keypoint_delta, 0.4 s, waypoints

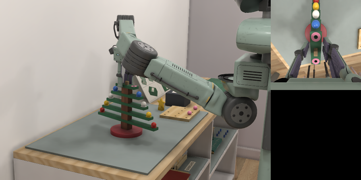R -40 354 1597, -1 100 0, 67 0 74, 40. Base. Camera 585, 0 24 97, 100 -2 0

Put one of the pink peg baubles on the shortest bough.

R536462527500500498499501498 B500500500
